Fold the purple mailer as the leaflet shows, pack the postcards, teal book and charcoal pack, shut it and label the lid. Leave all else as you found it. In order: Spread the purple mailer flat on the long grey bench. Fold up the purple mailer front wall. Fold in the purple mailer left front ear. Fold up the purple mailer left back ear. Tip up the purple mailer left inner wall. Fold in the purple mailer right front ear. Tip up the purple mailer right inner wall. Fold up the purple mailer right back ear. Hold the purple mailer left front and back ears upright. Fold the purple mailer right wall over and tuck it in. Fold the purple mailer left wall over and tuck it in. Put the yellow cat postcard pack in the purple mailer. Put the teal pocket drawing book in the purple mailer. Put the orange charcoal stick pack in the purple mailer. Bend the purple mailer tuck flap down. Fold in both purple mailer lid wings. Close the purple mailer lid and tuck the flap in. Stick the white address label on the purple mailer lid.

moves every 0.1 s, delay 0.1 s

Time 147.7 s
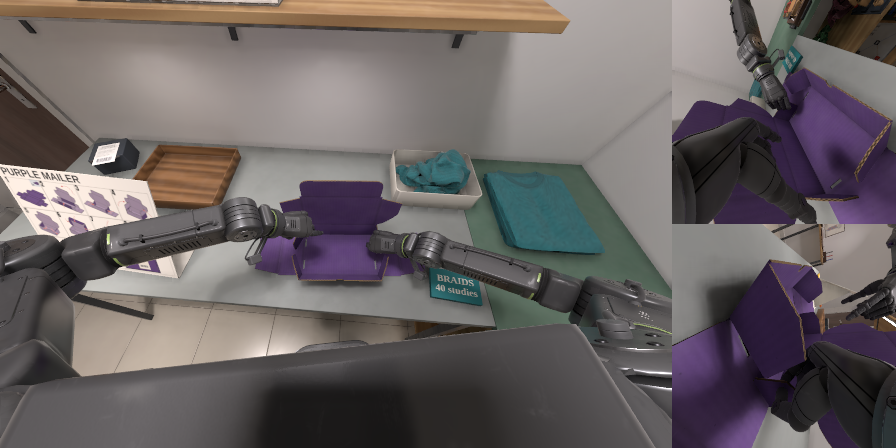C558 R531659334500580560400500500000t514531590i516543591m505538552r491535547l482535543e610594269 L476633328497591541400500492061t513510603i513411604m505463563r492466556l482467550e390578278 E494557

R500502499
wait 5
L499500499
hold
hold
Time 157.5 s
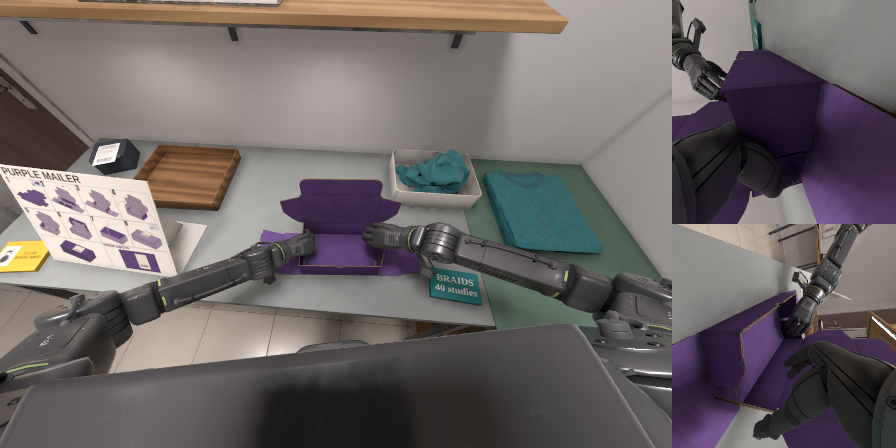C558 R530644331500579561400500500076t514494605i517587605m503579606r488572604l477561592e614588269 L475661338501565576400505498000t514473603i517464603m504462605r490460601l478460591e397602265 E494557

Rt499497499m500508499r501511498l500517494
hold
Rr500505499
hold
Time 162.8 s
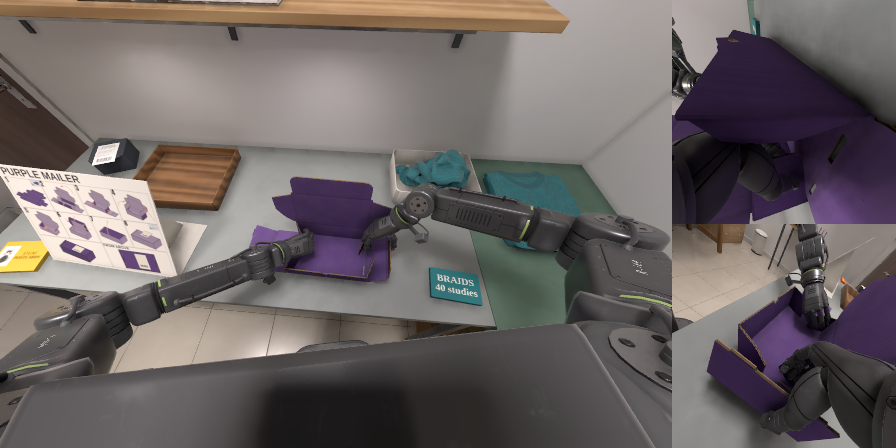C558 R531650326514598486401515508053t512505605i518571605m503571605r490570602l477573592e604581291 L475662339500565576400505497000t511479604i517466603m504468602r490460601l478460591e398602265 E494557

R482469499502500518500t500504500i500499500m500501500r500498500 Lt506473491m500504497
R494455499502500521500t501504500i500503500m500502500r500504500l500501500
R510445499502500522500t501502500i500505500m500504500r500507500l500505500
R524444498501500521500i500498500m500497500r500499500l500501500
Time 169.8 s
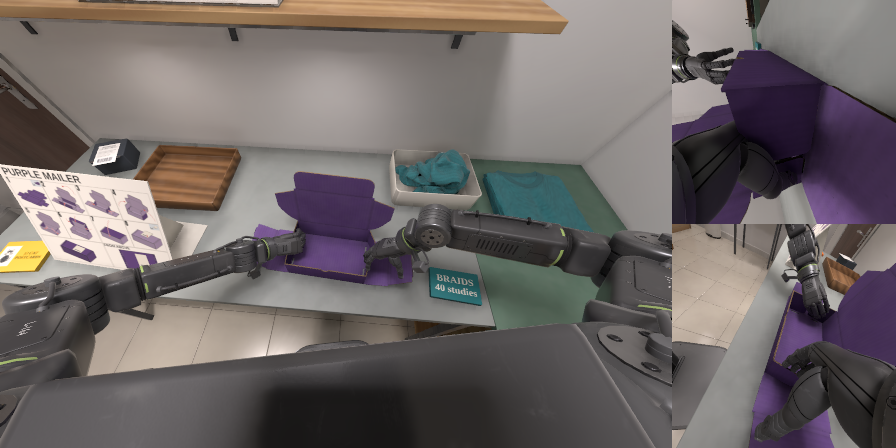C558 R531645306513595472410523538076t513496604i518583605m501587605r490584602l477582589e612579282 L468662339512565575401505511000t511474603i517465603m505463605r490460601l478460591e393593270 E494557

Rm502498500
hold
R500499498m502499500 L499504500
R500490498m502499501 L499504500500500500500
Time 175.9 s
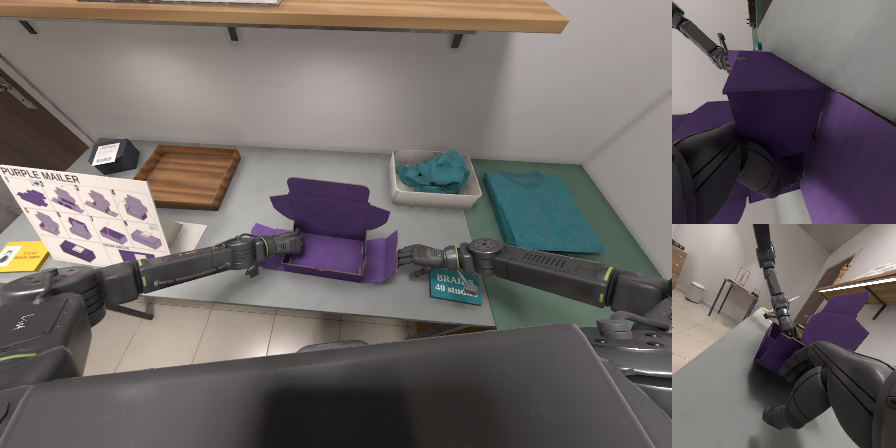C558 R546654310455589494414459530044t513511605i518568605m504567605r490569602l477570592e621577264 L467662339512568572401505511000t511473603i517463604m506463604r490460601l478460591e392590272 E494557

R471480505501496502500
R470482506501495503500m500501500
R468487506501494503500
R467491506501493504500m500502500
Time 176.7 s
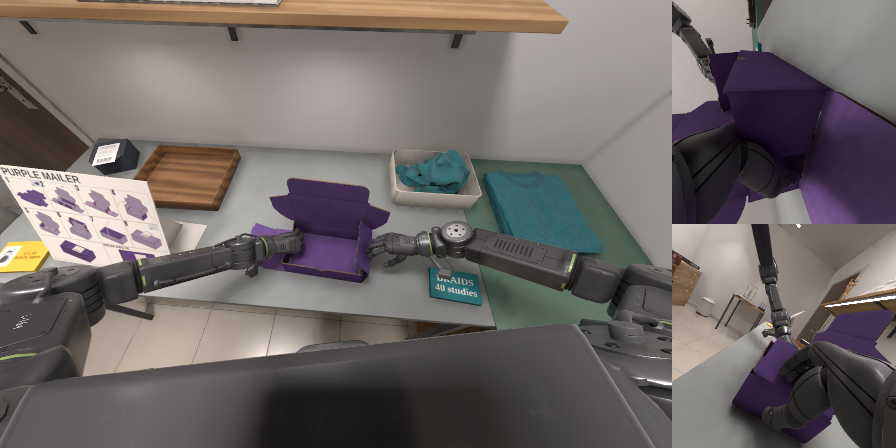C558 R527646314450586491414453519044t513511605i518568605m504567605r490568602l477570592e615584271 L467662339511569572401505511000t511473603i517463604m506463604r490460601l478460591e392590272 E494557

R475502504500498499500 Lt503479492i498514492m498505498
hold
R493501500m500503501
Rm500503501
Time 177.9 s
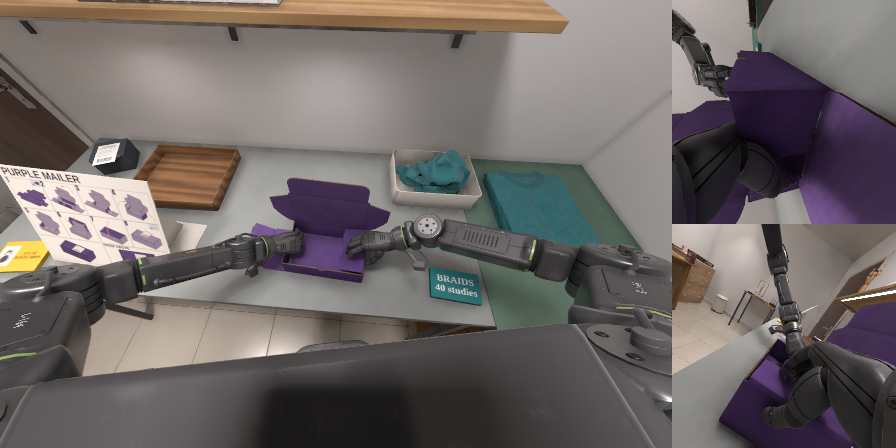C558 R515649316460591486408462515044t513511605i518567605m504569606r489568602l477569592e607587282 L467662339511569572401505511000t511474603i517464603m503463604r490461601l478460591e392590272 E494557

R499511500498500484500
R499509500498500486500t500508499i500497500m500498500l500497500
R499507500498500488500t500507499i500497499m500498500l500498500
R500506500498500489500t500507499m500497500l500498500
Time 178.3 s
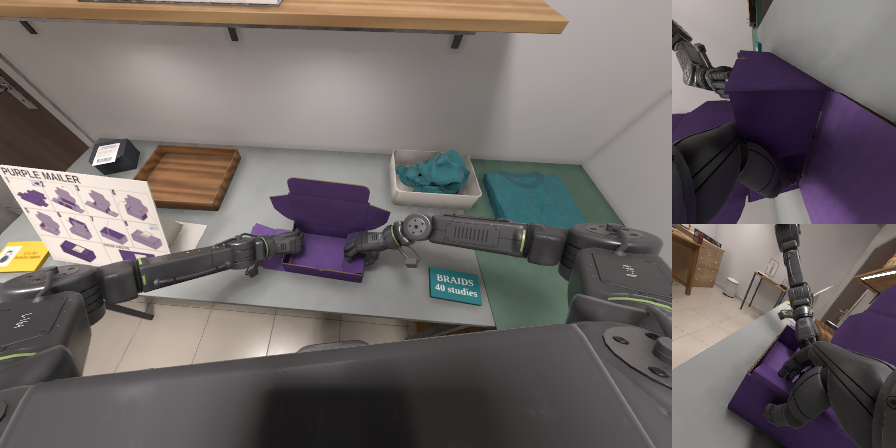C558 R515653316477596483403479515038t513515604i518563605m504567605r489566602l477564592e605583289 L467662339511569572401505511000t511474604i517464603m503464604r490461600l478460591e392590272 E494557

R501507500499500492500t500507500i500497500r500498500l500498500
R502508500t500508499m500497500
R504509499500500500500t500509499i500497500l500498500
R505510499501500503500t500510498i500495499m500497500r500498500l500498500
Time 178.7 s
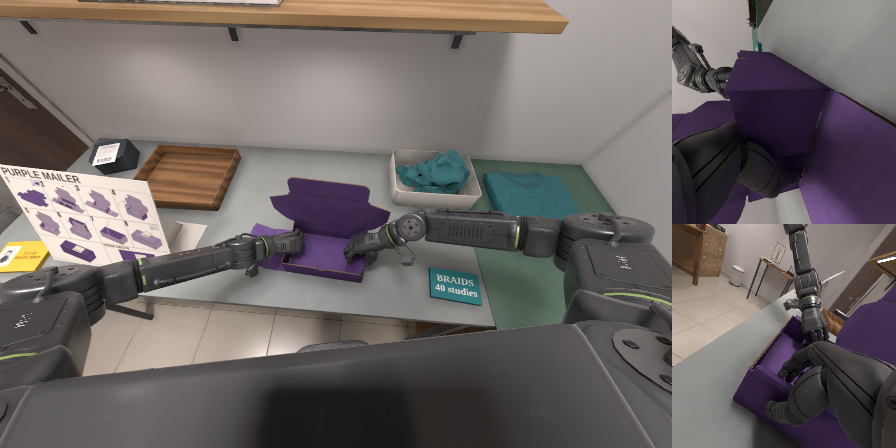C558 R516655316486597482402489516032t513518604i518561605m504564605r489564602l477562592e603582292 L467662339511569572401505511000t510474604i517464603m503464604r490461600l478460591e392590272 E494557

R506511499501499504500t500511498i500494499m500497500l500497500
R506511499501498504500t500510498i500494499m500496499r500498500
R505509499501498504500t500510498i499494499m500496499r500498500l500498500
R504507500t499510498i499493499r500498500l500498500
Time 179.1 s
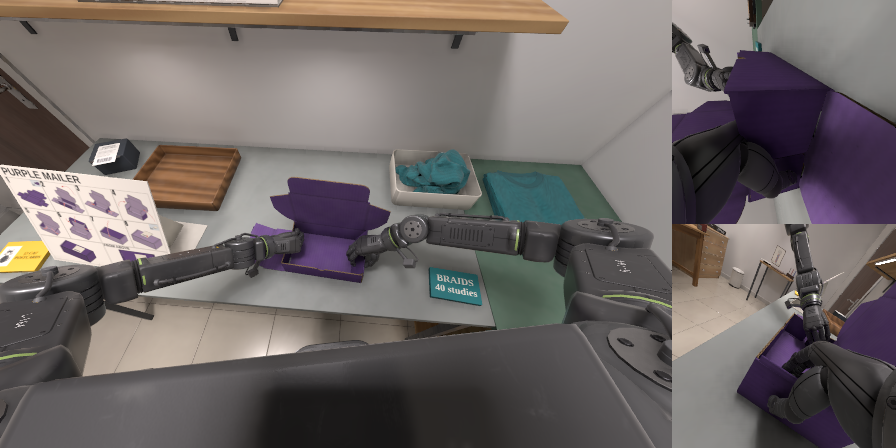C558 R517657316484597482402486515021t514525603i518557604m504561605r489562602l477559592e603583290 L467662339511569572401505511000t510474604i517464603m503464604r490461600l478460591e392590272 E494557

R504507499500500503500t499510497i499491498m500497499r500497499 Lt504472487i497517489m502507496
R503506499500500503500t499510497i500490498m500496500l500498500
Rt499511497i500488497m500495499r500498500
R502505499500500502500t499511497m500495499l500498500
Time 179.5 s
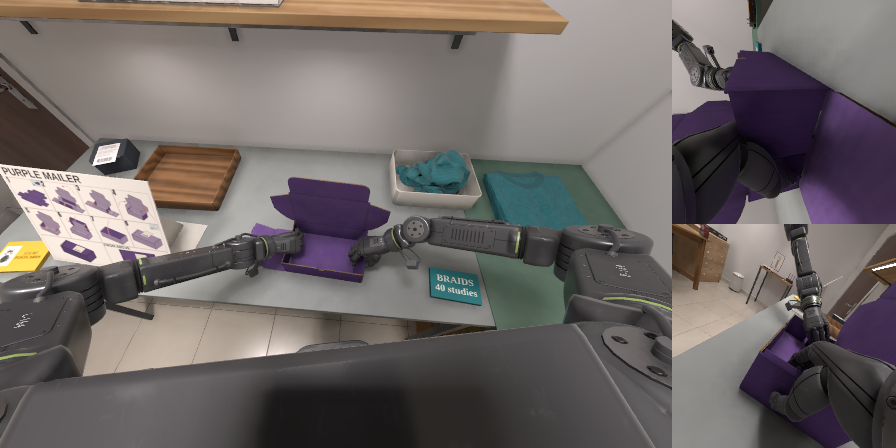C558 R518658316480596482402483514017t514529602i518557604m504559604r489559601l477557592e604585289 L467662339511569572401505511000t510474603i517464603m503463605r490461600l478460591e393590273 E494557

R502505500501500503500t499511497i499487497m500495499r500498500
R502505500501500504500t499513496i499486496m500494498r500498500l500498500
R502505499501500505500
R502505499501500506500t499515495i499484495m500493498r500497500l501497499
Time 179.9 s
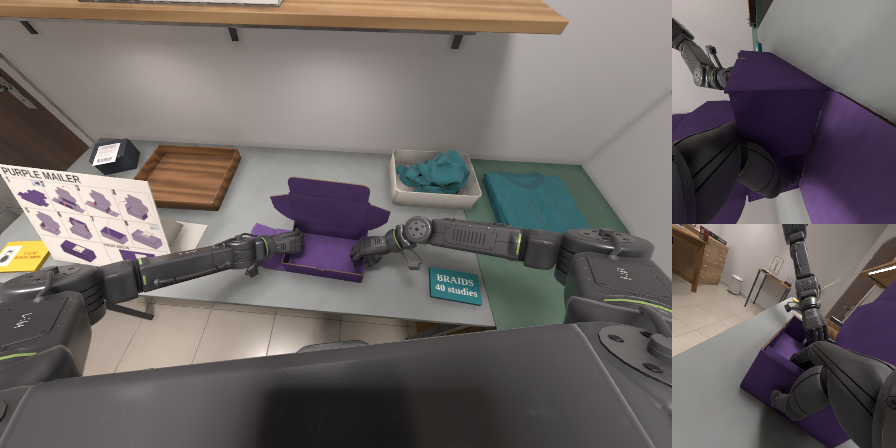C558 R519659316478596483403480513013t514531602i518556605m504557604r489558602l477556592e605586287 L467662339511569572401505511000t510473603i517464603m503463605r490461600l478460591e393590273 E494557

hold
Rt499516494i499483495r501497499l501497499
Rt499516493i499483494m500493497r501496499
hold
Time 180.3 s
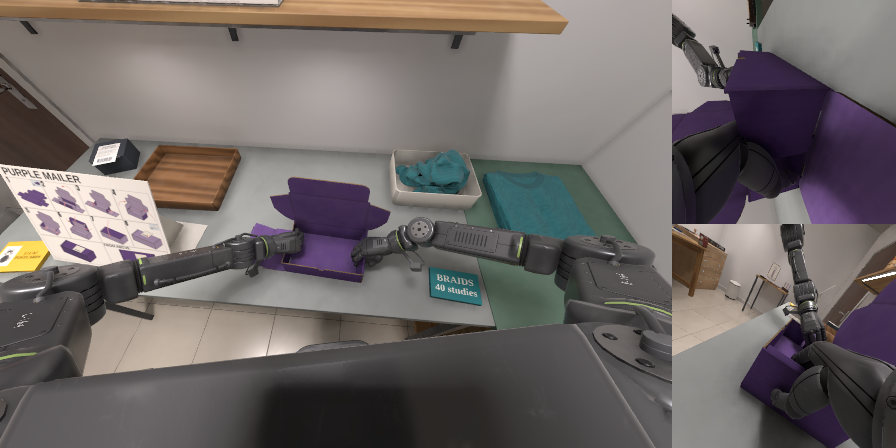C558 R519659316473595483404475513011t514532602i517555605m503556604r489556602l477555592e605588285 L467662339511569572401505511000t510473603i517464603m503463605r490461600l478460591e392590273 E494557

Rt499517493i500482493m500493497l500498500
hold
hold
R500506500t498514494i499487495l501497500
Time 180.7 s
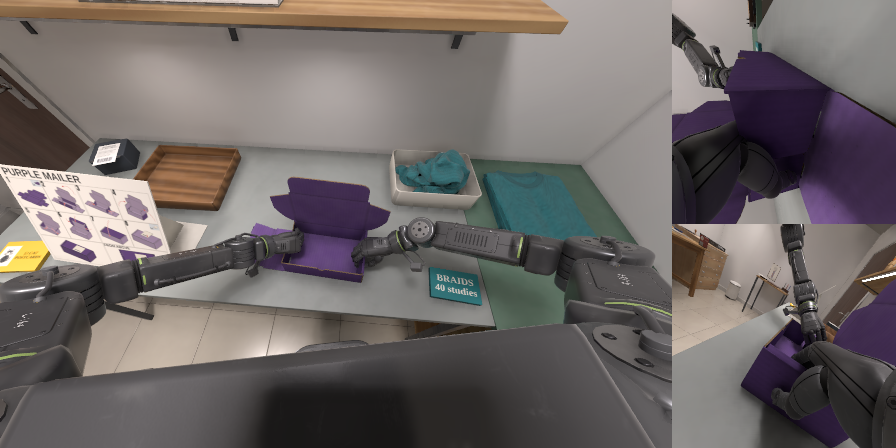C558 R519659316473595483404475513009t514533601i518554605m503555604r490555602l477555592e605588285 L467662339511569572401505511000t510474603i517464603m503463605r490461600l478460591e392590273 E494557

R500509499500500502500t498511497i499489497m501495498
R500512499t497507498i499491497r500498500e497506499 Lt503473488i497518488
R500515499500500501500t500509497m500498500l500499500
R500516500500501499500t500508497i499493498m500499500
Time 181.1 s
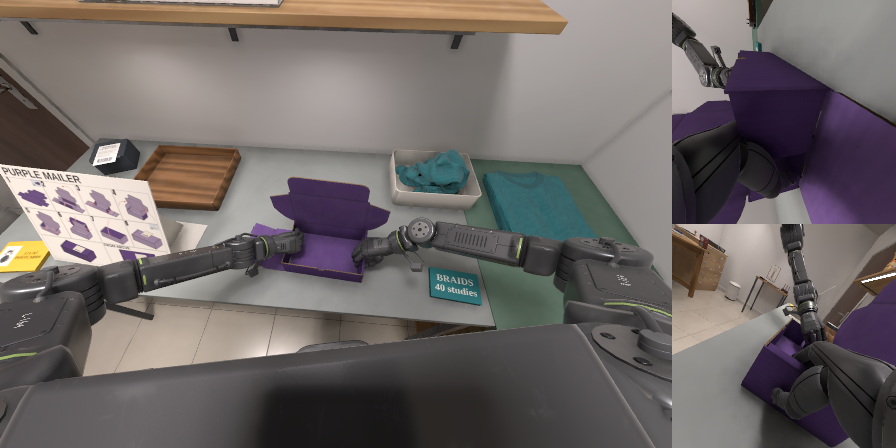C558 R519660316472595483404474513009t514533602i518554605m504554604r490554602l477554592e605588285 L467662340511569572401505511000t510474603i517464603m503463605r490461600l478460591e392590273 E494557

R500517499499501497500t500508497
R500519499498501495500t499506498i499495499r500499500
R500519499498501495500m500501500
Rt499507498
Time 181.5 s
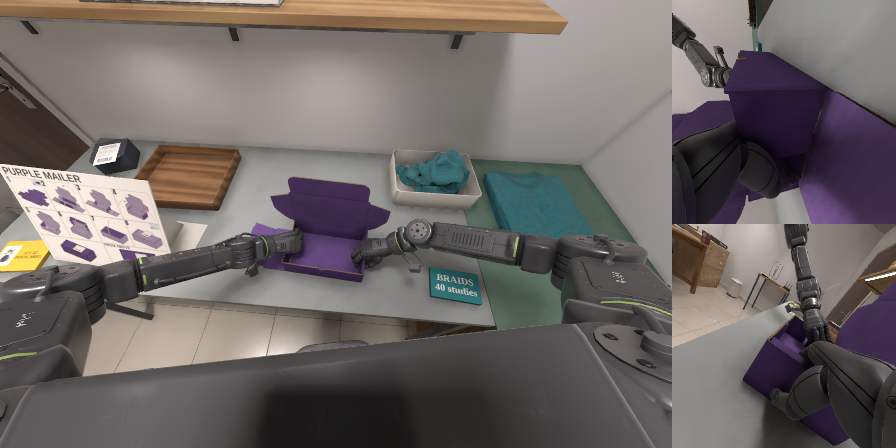C558 R519662317475596485403477512009t515531602i518553604m504554604r490553602l477555592e604588287 L467662340511569572401505511000t510474603i517464603m503463605r490461600l478460591e393590273 E494557

Rt499507498r500499500 Lm502508495
hold
Ri500499500
Rt499506499r500499500
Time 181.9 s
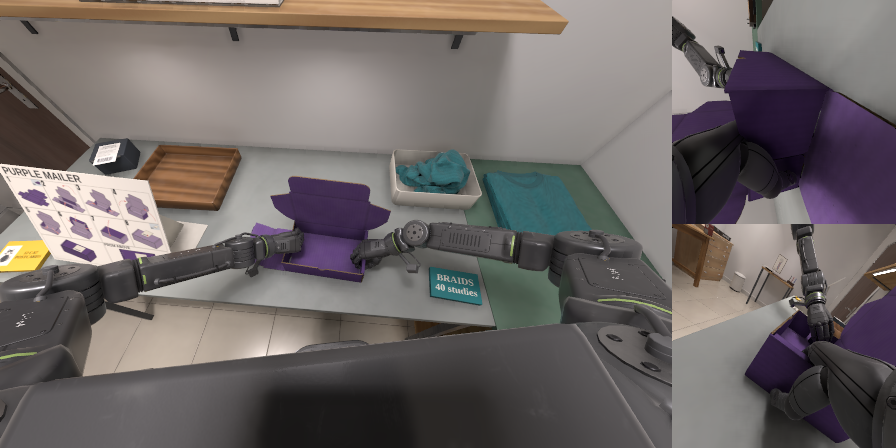C558 R519664317479597486403480511008t515531602i517550604m504555604r490552602l476554592e603588288 L467662340511569572401505511000t510474603i517464603m503463605r490461600l478460591e393590273 E494557

hold
Rt499509497i500497499m500499500r500499500
R501507498495502501500t500519492i500492497m500496499r500497499
R501505498495502500500t501522489i500491496m500495498
R501504498t501524488i500489495m500494498l501498499
Ri499488496r500498500
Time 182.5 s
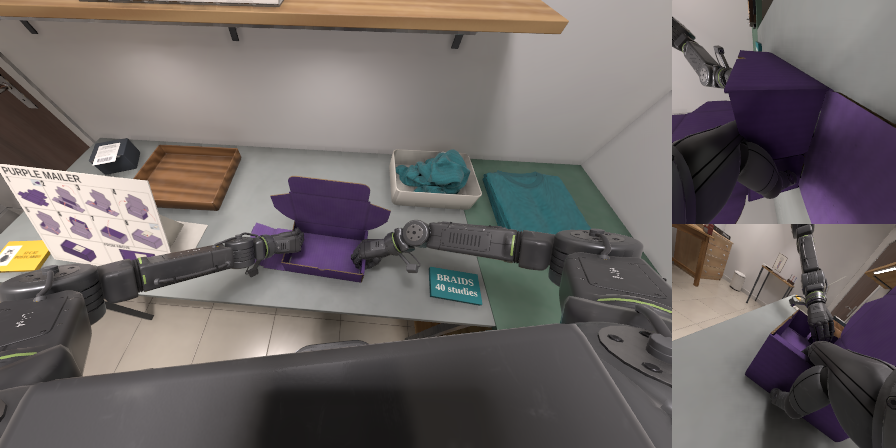C558 R519663317480597486402481512005t515532602i518549604m504551603r490549601l476554592e603587288 L467662340511569572401505511000t510474603i517464603m503463605r490461600l478460591e393590273 E494557

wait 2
Rr500497499l500501500 Li497518488m502509494
Ri500488494
hold
R501503499497501501500i500488495 Lm501508496
R503500500497500501500t502524488 L503501499500499500500
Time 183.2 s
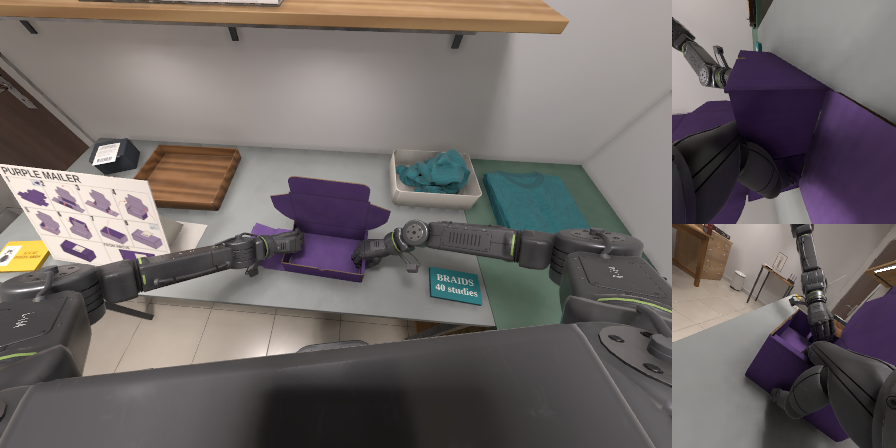C558 R519663317480597485402482512004t515532602i517549604m504550603r490548601l476553591e603587289 L467662340511569572401505511000t510474603i517464603m503464604r490461600l478460591e393590273 E494557

R509500502497498501500 L506501498500497500500
R515500506497495501500t502525488i500485494m500495499 L510501496500494500500i497519488m500506496
R520500508497494502500 L512501494500492500500
R521500509497493502500t502525487i500484493 L513501493500491500500t504472488m500505497
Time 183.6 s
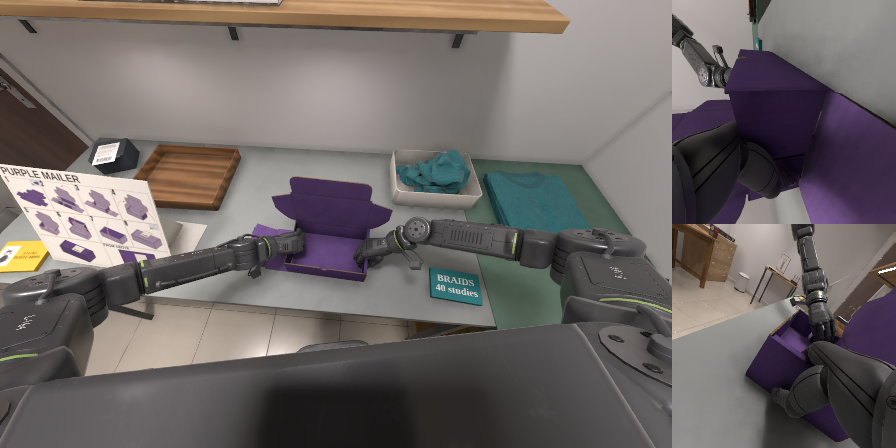C558 R522663317481597484402483508004t515533602i517550605m504550603r490549602l476553591e604587288 L469662339509569572400505507000t510474603i517465603m505463605r490461600l478460591e393591271 E494557

R522501510497492501500 L514501493500491500500m499502499
R522501511498492501500 L514501493501491500500m498500500
R521501511498492501500 L514501493501491500500
R520501510498493501500 L513501493501492500500m500506497
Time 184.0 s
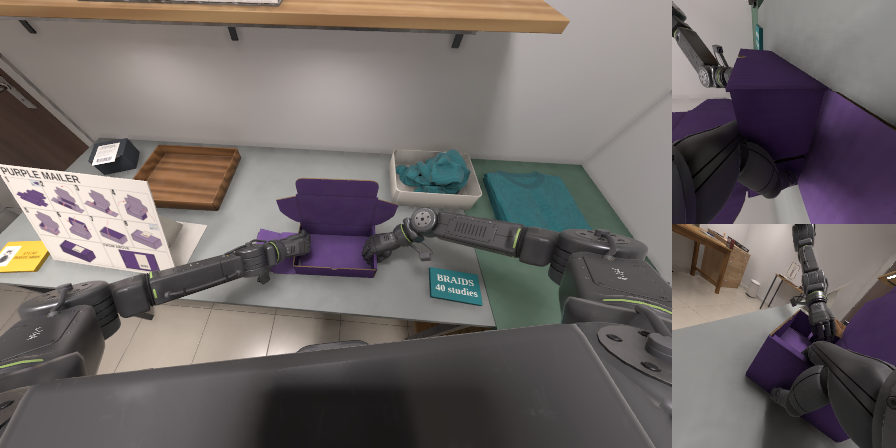C558 R528663321483597481402482499004t515533603i516549605m503549604r490549602l476553591e603587288 L473662337502569572400505498000t509474603i517465603m504462605r490461600l478460591e395597268 E494557

R515503507498495501500 L510501495500494500500m501509495
R510505504498497501500 Lt505472488i498518489m500508496
L502502498m499504498l499501500
Li498516489m500507495
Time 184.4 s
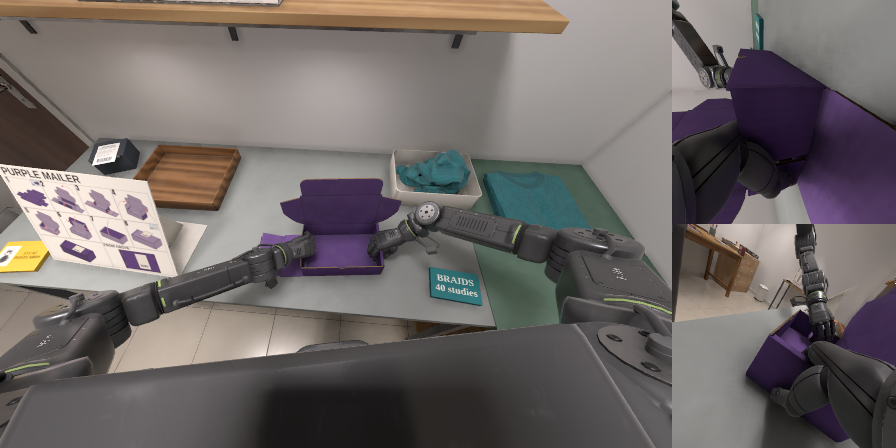C558 R532663323484597481402482492003t515533603i516550605m503550604r490549602l476553591e603587289 L475662336497569572400505491000t509474604i517466602m504463605r490460600l478460591e397601265 E494557

R503505500m500494498l499500501
hold
Lt506471487i498516490m500505498
Rm501494497l500497500
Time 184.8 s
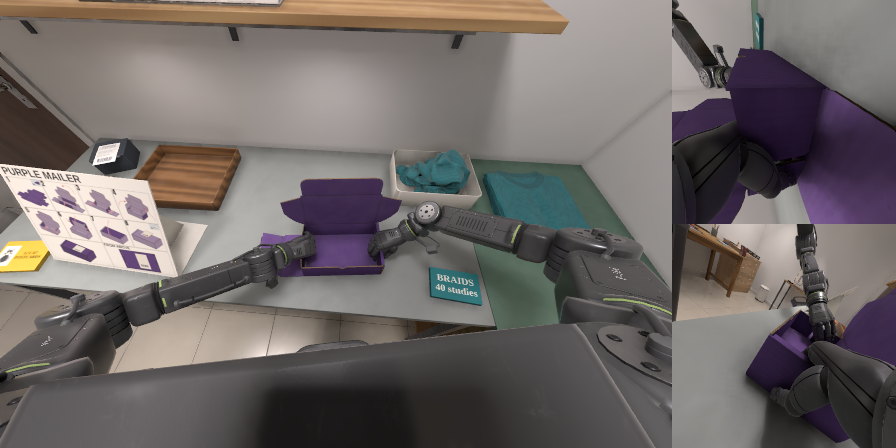C558 R533663324484597481402482492003t515534603i516550605m503549604r490549602l475554592e603587289 L475662336497569572401505491000t509474604i517466602m505463605r490460600l477460592e398602265 E494557

L501500500m499503499l501502499
Lt507471487m498501499
hold
Rr500496499l501498500 Lm499506496l500501500
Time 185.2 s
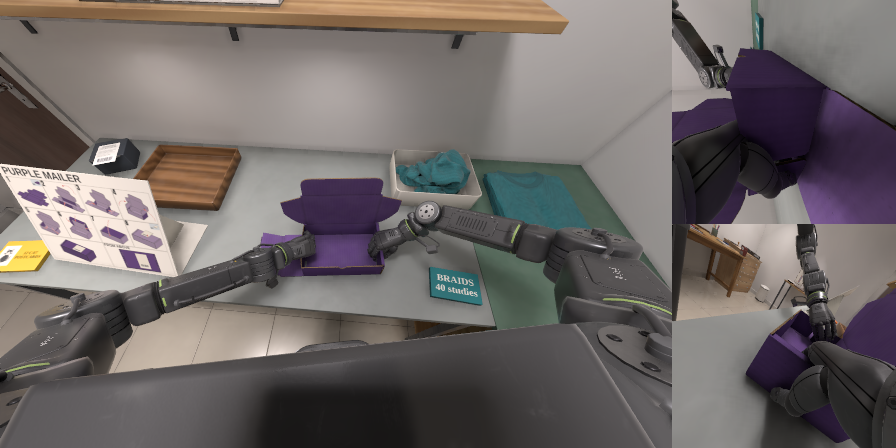C558 R533663324484597481402482492003t515534603i516550605m504549604r490549602l475551592e603587289 L476662336497569572401505491000t509474604i517466603m504462606r490460600l477460591e398602266 E494557

L501500500m500508495
Lm501510494
Lm502511493
Lm501508495
Lt506472488i498515491
Lt503486496i499507496m501504498
Lt500501500i500499500m501500500r500499500l500499500
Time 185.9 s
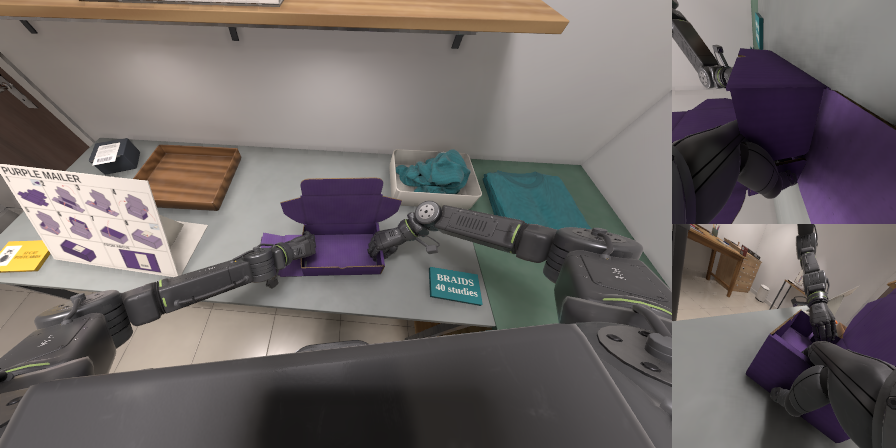C558 R533663324484597481402482491003t515534603i516550605m504549604r489548602l476550592e603587289 L476662336497569572401505491000t510474604i517466603m503463605r490460600l477460592e398602266 E494557

Lm500499500
Lt500501500i500499501m500498500r500498500l500499500
Lt500501500i500498501m500498500r500497500l500497500
Lt500502500i500497501m500496500r500496500l500496500
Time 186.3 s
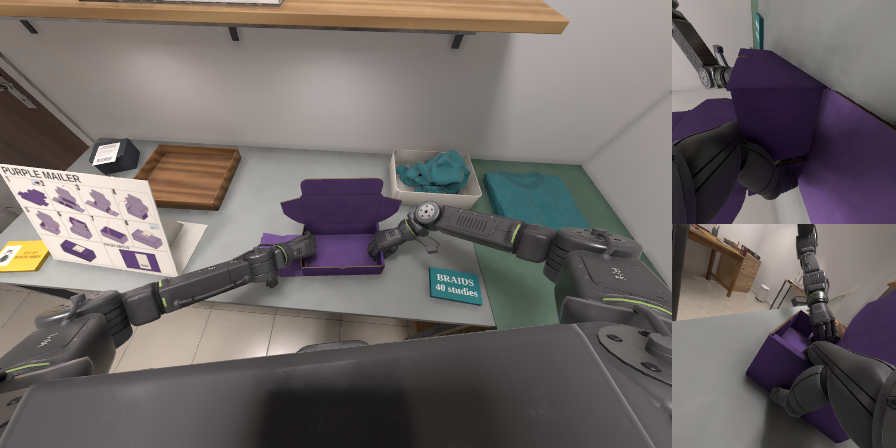C558 R533663324484597481402482491003t515533603i516550605m504549604r489548602l476550592e603587289 L476662336497569572401505491002t509477604i517464603m504462605r490459600l478459592e398602266 E494557

Lt502507500i500487502m500488501r500493500l498487501
Lt503509500i500484502m500485500r500489501l499487500
Lt504509500r500489502l500491500
Lt504506500i500490500m499492500r500491502l501495499
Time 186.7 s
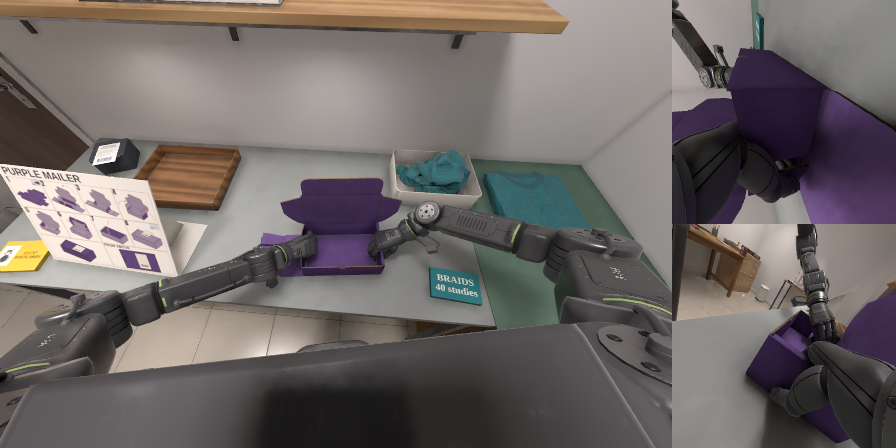C558 R533663324484597481402482491003t515534603i516550605m504549604r489548602l476550592e603587289 L476662336497569572401505491018t511483604i517454605m504451606r490452600l476448592e398602266 E494557

Lt503503500l500496500
Lt502500500
Lt500499500
Lt500498500l500499500
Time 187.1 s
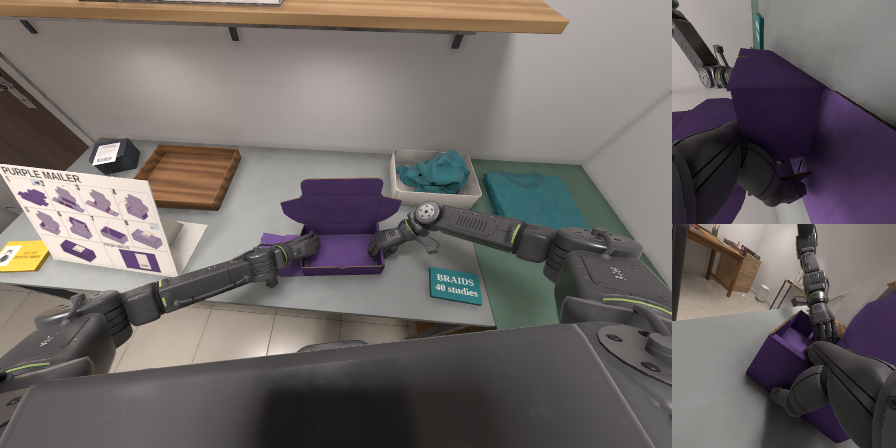C558 R533663324484597481402482491003t515533603i516550605m504549604r489548602l476550592e603587289 L476662336497569572401505491031t514488604i517444605m503443606r490443602l477442592e398602266 E494557

Lt499497500
Lt499501500i500497500m500497500r500497500l500496500
L501490496499499500500t499508500i500490500m500490500r500491500l500490500
L500475489497498500500t499512500i500489500m500489500r500490500l500489500
Rt501525486i500483492m500493496r501495498 L500465486492497500500t499512499r500492500
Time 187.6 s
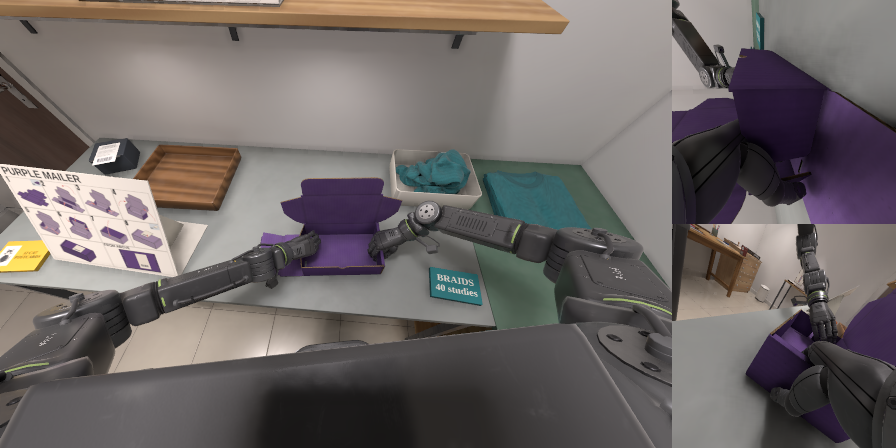C558 R533663324484597481402482492003t515534603i516550605m504549604r489549602l476550592e603587289 L475661336497570572401505491040t513491604i517438605m503438606r490438603l477435592e398601266 E494557

L499465487486495500500t499504500
L499470490481493500500t499498500
L498473492477492500500t500494501
Ri503482492 L498475492476492500500t500494500
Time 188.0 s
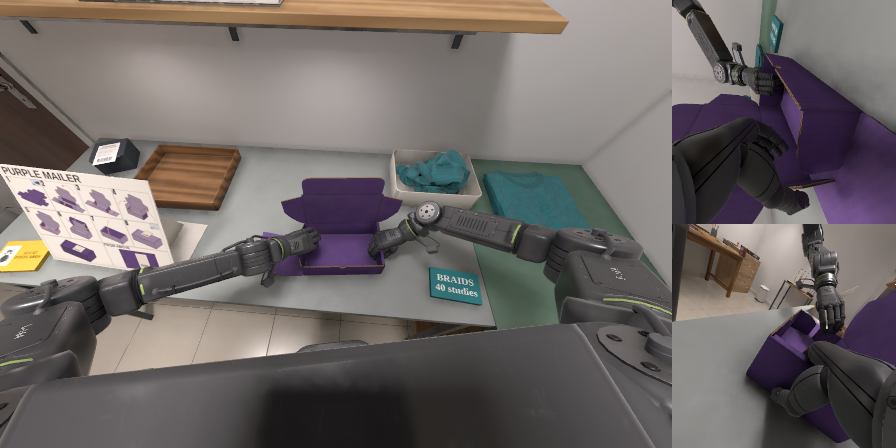C558 R533663324484597481402482492003t515534603i514549604m504549603r489548602l475550592e603587289 L475651332493579561401504484052t512496604i517432605m503432606r490432602l477430592e393594269 E494557

L498475492475492500500t500497500i500497500m500497499r500497500l500498500
L493481493477495498500t500505500i500491500m500492500r500491500l500494499
L485489495479499496500t500512500i500487500m500486500r500486500l500490498
L477498497482503493500i500489500m500488500r500488500l500491497
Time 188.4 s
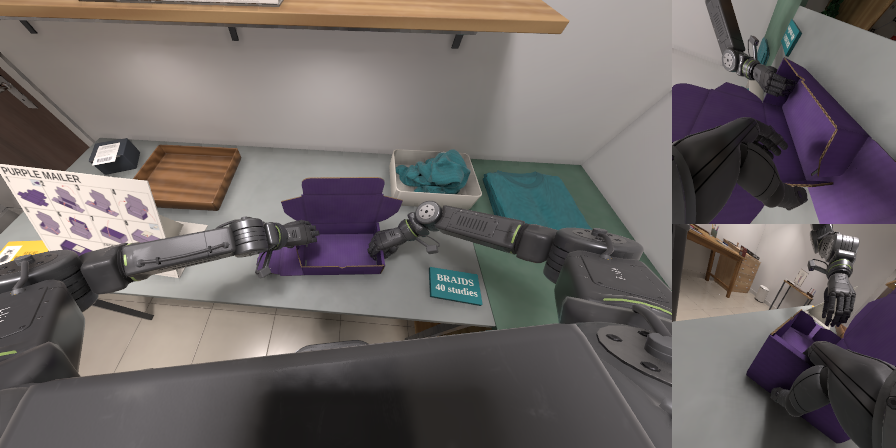C558 R533663324484597481402482492003t514534603i513549604m504549603r489548602l475550592e603587289 L473644328490592538403499477056t512495604i517427605m503427605r490426603l477426592e391584276 E494557

L472502498483505491500i500493500
L470503499484505490500l499496498
L470503500484505490500
L470503501484505490500l500499500
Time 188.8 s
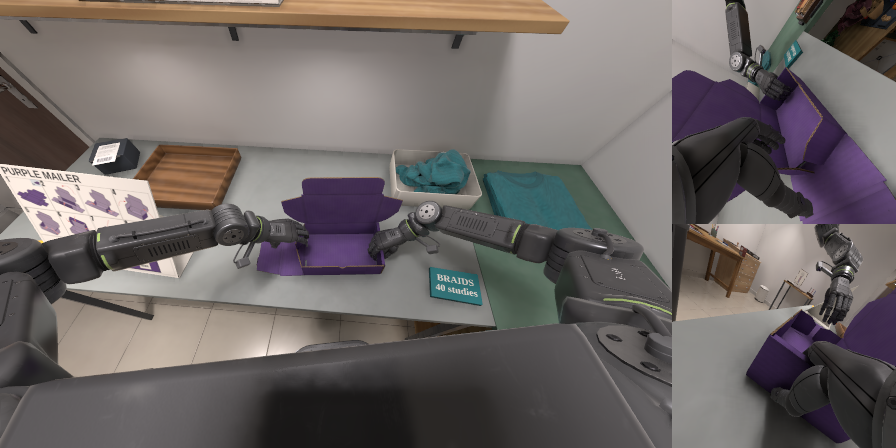C558 R533663324484597481402482492003t514534603i514549604m504549603r489548602l475550592e603587289 L465645327500598521402504482075t512504604i517417605m503417605r490417603l477418589e387576276 E494557

L471504501484506490500l500499500
L471504500484506490500
L471504499484507490500
Ri503481491m500494497r501496498 L471506499486506488500
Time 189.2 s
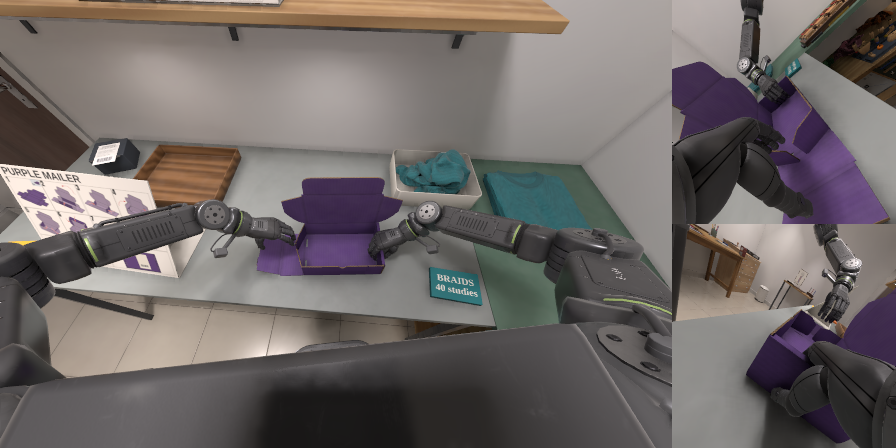C558 R533663324484597481402482492003t514534603i514549604m504549603r489548602l475550592e603587289 L455647326511599503402511486075t512504604i517417605m503417605r490417603l477416588e385575273 E494557

L471512499488506486500e505515497
L476523499493504482500
L485535500497503479500
L500535500500501481500
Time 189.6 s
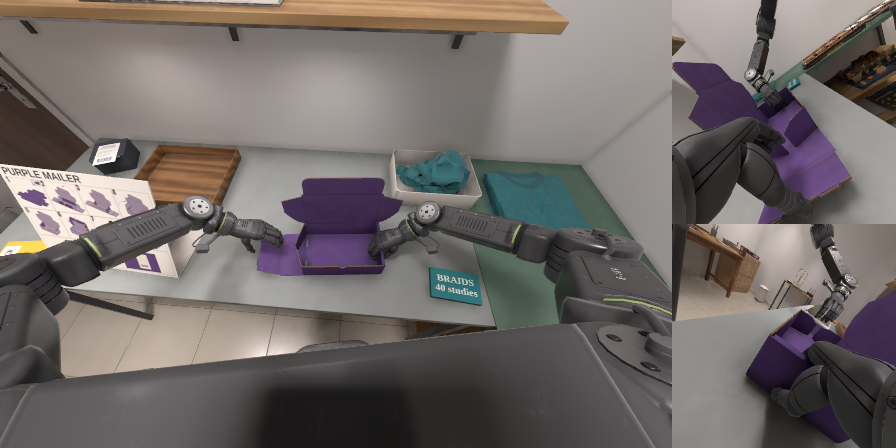C558 R533663324484597481402482492003t515534603i515549604m503549603r490548602l475550592e603587289 L447651326526596490404525490075t512504604i517417605m503417605r490417603l477416588e386580272 E494557

L515524500501500487500
L526511500
L531503500
L533501501e508503509
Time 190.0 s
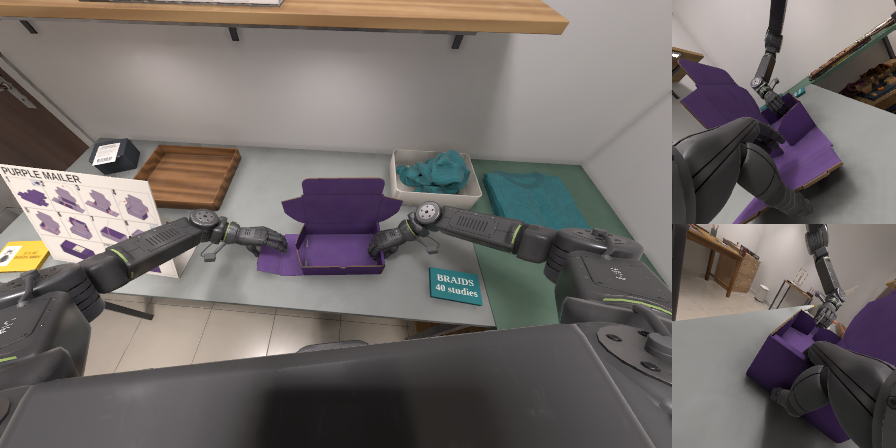C558 R533663324484597481402482492003t515533603i515549604m503549603r490548601l475550592e603587289 L451659326540591490408539491075t512505604i517417605m503417605r490417603l477416588e392589272 E494557

Rt501525486r500497499l500501500 L534504500500500502500
L531505501
L527505500t500498501
L519504500
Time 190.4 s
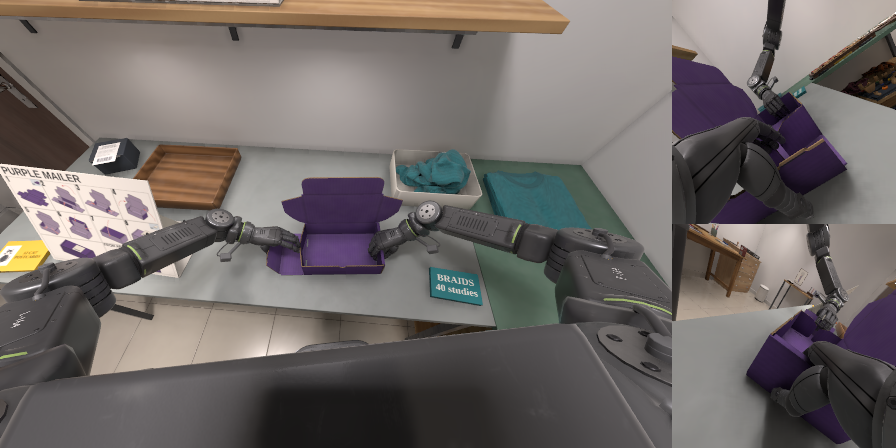C558 R533663324484597481402482492003t514534603i515549604m503549603r490548602l475551592e603587289 L461659326539592490408538491076t512505604i517417605m504417605r490417603l477416588e394590275 E494557

hold
hold
hold
Lt501496501i501499500
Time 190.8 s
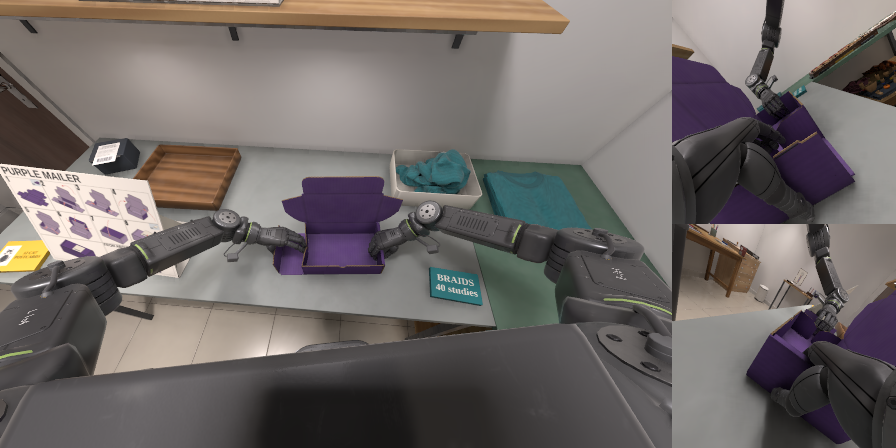C558 R533663324484597481402482492003t514533603i515549604m503549603r490548602l475551592e603587289 L464660326538592490408538491078t512507604i517417605m503417605r490417603l477416588e396591276 E494557

L502501500t501495501
hold
Lm500501500r500499500
L503498500499500502500t500497501i500503500r500504500l500504502
L505494500499500506500t500489502i499504501m500503500r500506500l500505502
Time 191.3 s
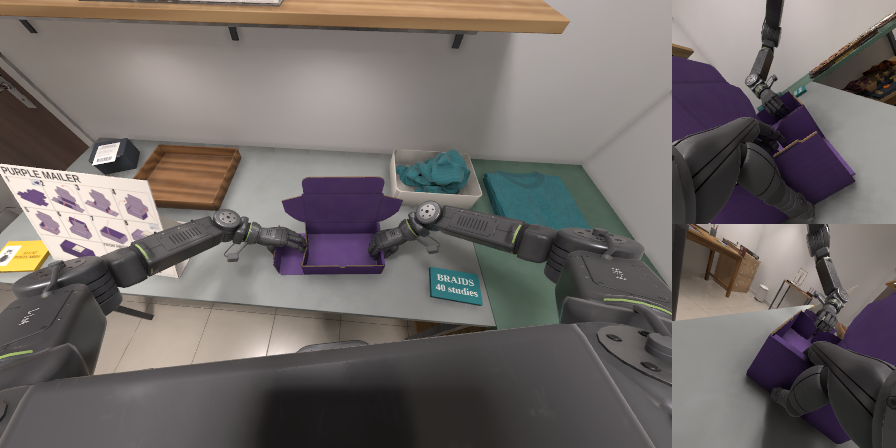C558 R533663324484597481402482492003t514533603i515549604m503549603r490548602l475551592e603587289 L464660326538592490408537491078t513507604i518417605m503417605r490417603l477416588e396591276 E494557

L507490500499500510500
L508488500499500513500t500489502
L509488500499500515500
L510489500498500517500
